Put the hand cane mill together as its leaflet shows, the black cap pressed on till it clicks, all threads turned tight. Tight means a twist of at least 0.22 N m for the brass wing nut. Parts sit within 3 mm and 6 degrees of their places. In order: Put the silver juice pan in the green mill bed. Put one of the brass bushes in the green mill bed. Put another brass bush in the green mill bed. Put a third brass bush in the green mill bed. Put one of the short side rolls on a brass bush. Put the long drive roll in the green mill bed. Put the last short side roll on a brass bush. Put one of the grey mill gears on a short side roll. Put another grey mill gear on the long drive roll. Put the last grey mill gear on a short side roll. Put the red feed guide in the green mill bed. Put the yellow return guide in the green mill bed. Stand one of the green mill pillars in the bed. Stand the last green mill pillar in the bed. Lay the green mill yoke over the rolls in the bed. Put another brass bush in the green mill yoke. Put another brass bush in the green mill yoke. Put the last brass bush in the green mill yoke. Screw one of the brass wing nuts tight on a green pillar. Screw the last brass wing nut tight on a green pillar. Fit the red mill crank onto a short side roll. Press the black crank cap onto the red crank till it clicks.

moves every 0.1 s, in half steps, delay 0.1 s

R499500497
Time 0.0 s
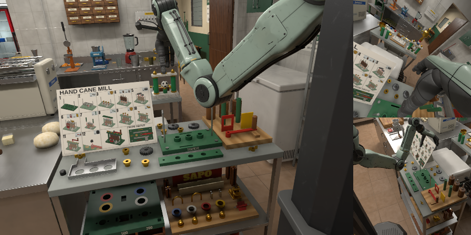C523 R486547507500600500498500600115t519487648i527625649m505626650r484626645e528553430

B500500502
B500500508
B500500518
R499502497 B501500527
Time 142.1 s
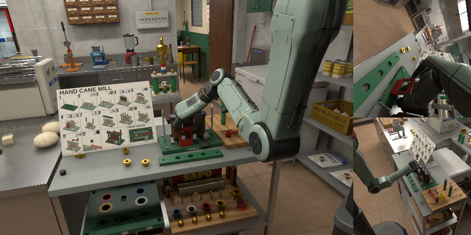C523 R506608477491591542402500479035t520519648i520593650m508554576r487551567e558573383

R500506500
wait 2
R500502500t501509499i501491499
Rt501500500i500499500
Rt500499500i500501500
hold
Rt500499500i500501500
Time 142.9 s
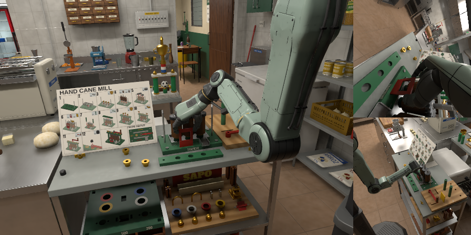C523 R506609477491590542402500479037t519518648i519595650m508554576r487551567e558573382

hold
Rt500495500i500505500m500500501r500500501
Rt500494500i500506500m500499506r500498506
Rt500496500i500505500m500498509r500499507
Rt500498500i500501500m500498509r500500508
Rm500500507r500499507
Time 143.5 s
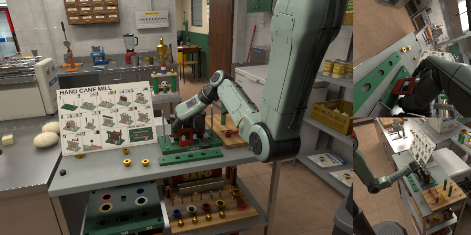C523 R506609477491591542402500479045t519512648i519600650m508553581r487549572e558573382

Rm500500505
R500492500r500499503
R500476500
R500456500
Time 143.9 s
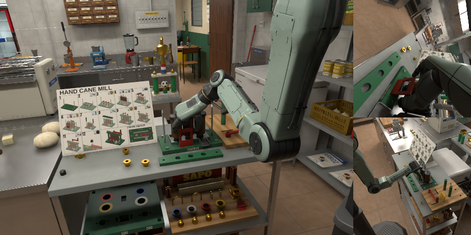C523 R506609477491590542402500479045t519512648i519600650m508552589r487548579e558573382

R503436499
R526438503496500500500
R563456511489500498500
R591478518488500497500
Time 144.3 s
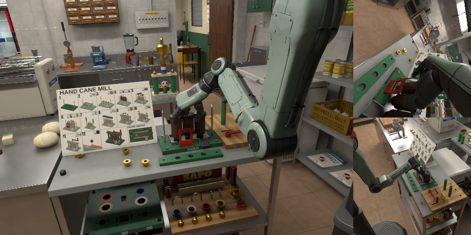C523 R508597477491591541402499479045t519512648i519600650m508552589r487548579e558573386

R600494527488500497500
R600502535486500496500
R598504542484500495500
R594506549485500494500
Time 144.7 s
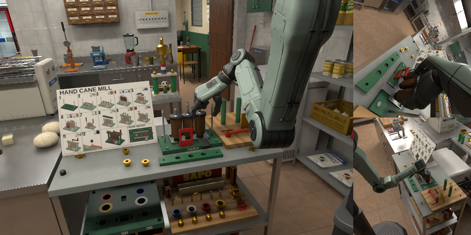C523 R529594482492594532402499479045t519512648i519600650m508552589r487548579e561571395

R590506556487500495500
R588504560487500495500
R588502560487500495500
R589504558486500496500
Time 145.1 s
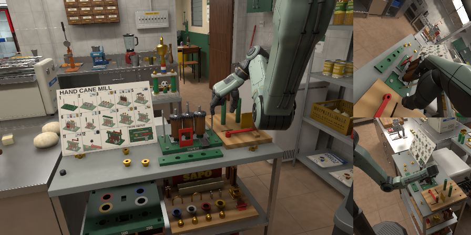C523 R549595494494597522402499479045t519512648i519600650m508552589r487548579e568565412

R589504558487500495500
R583502557487500495500
R572502551489500496500
R565504544491500495500
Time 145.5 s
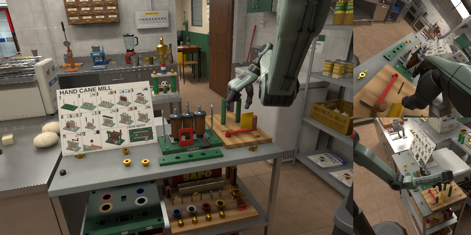C523 R569596506496599511402499478045t519512648i519600650m508552589r487548579e578553430

R550512533493502496500
R533516523
R516516509499500497500
R503512502
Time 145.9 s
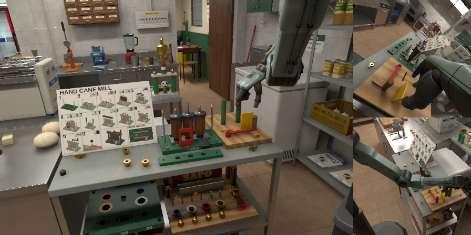C523 R581599514498600504402499479045t519512648i519600650m508552589r487548579e584542441

hold
R498502499
hold
hold
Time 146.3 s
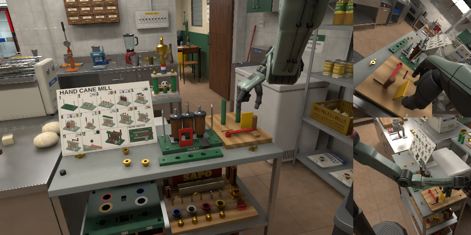C523 R581601514499600504402500479045t519512648i519600650m508552589r487548579e584541441

hold
hold
hold
R500508500
R500518500
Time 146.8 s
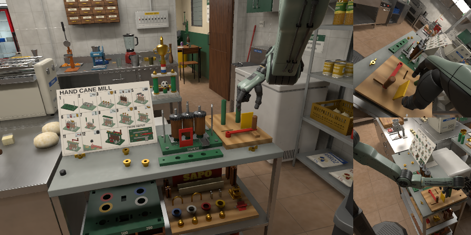C523 R581601514499600505402500479045t519512648i519600650m508552589r487548579e584541441

R500526500502502501500
R500530500
R501526498
R500516500
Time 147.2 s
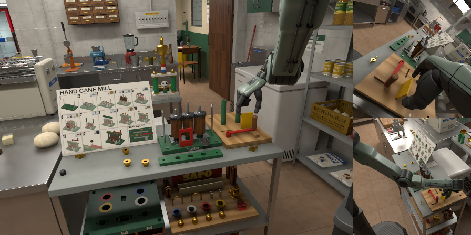C523 R581607514498600505402499480045t519512648i519600650m508552589r487548579e584541441

R500508500
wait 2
Rt500503500i500498500
Rt500506500i500495500
Ri500495500
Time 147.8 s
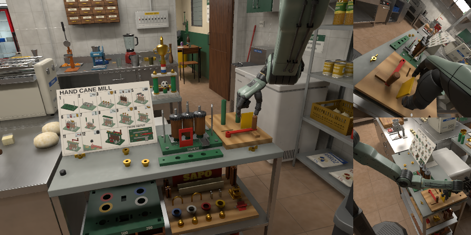C523 R581609514498600505402500480044t519512648i519600650m508552589r487548579e585541441

Rt500505500i500495500
Rt500504500i500495500
Rt500504500i501500500
Rt500502500i500497500
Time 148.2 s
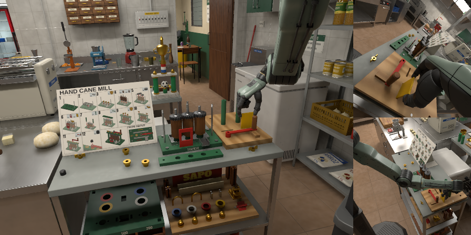C523 R581609514498600505402500480036t519518649i519594650m508552589r487548579e585541441

Rt501509499i501490499m500500497r500500498
Rt501515498i501483498m500500496r500500496
Rt501517498i502482498
Rt501519497i502481497m500500496r500500496
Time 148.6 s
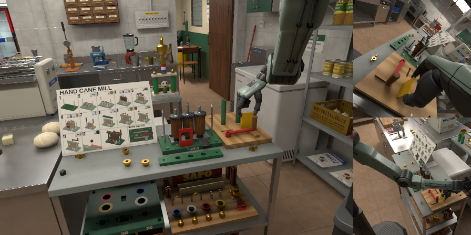C523 R581609514498600505402500480034t520519648i519593650m508552586r487549577e585541441

Rm500500496r500500497
R500498500m500500496r500500497
R500486500m500500496r500501497
R498468499
